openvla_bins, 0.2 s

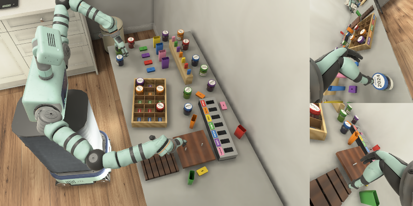R 103 225 1270, 0 56 83, 82 -47 33, 72, tips 12 -3 105, 18 81 105, 3 82 105. L -216 -320 1647, -1 57 82, -71 -58 40, 64, tips 12 -1 105, 18 -77 106, 3 -77 105. Base. Camera 2158, 0 -57 -82

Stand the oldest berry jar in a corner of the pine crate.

129 129 128 128 128 128 228 128 128 128 128 128 128 128 128 128 120 122 142 129 128 128 202 128 128 128 128 128 128 128 128 128 128 128 128
